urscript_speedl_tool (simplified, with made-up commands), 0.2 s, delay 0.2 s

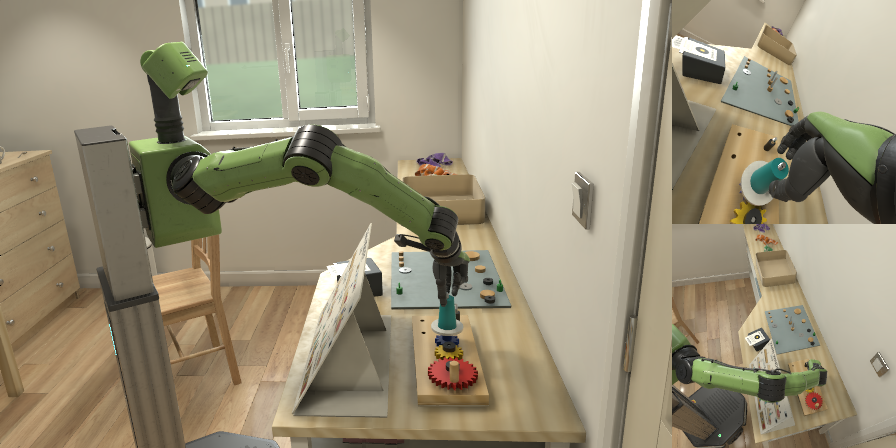R 211 577 1152, 0 100 0, 46 0 89, 40, tips 14 20 125, 24 74 125, 6 75 126, -10 40 65. Base. Camera 737, -2 32 95, 100 6 0

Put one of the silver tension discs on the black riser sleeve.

speedl(in_tool([0.005, -0.001, -0.100, 0.00, -0.01, -0.45]), a=5)
rq_move(149)
set_thumb([0.000, 0.000, 0.000])
set_index([0.000, 0.000, 0.000])
set_middle([0.000, 0.000, 0.000])
set_ring([0.000, 0.000, 0.000])
set_base([0.000, 0.000, 0.00])
